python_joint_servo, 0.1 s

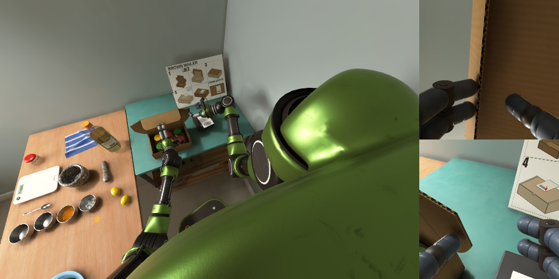R joints 30 12 89 70 -97 28, 642 -315 972, 83 30 -47, 34 -94 0, 51, tips 0 -35 146, 12 34 147, -12 33 146. L joints -39 5 85 -42 -35 48, 630 -95 986, 94 -22 25, 24 -7 -97, 26, tips 0 24 144, 12 -19 145, -12 -19 144. Torso joints 665. Base. Camera 88 -41 1654, 41 -29 -87, -58 -81 0
right.servo_j([0.519, 0.212, 1.553, 1.223, -1.692, 0.491])
right.gripper.move(0.051)
right.move_thumb(0.000, -0.035, 0.146)
right.move_index(0.012, 0.034, 0.147)
right.move_middle(-0.012, 0.033, 0.146)
left.servo_j([-0.683, 0.086, 1.487, -0.732, -0.619, 0.846])
left.gripper.move(0.026)
left.move_thumb(0.000, 0.024, 0.144)
left.move_index(0.012, -0.019, 0.145)
left.move_middle(-0.012, -0.019, 0.144)
torso.move(0.665)
base.move(0.000, 0.000, 0.000)

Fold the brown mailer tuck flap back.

right.gripper.move(0.052)
right.move_thumb(0.000, -0.035, 0.145)
right.move_middle(-0.012, 0.034, 0.146)
left.servo_j([-0.685, 0.013, 1.611, -0.597, -0.679, 0.777])
left.gripper.move(0.050)
left.move_thumb(0.000, 0.035, 0.145)
left.move_index(0.012, -0.034, 0.146)
left.move_middle(-0.012, -0.034, 0.145)
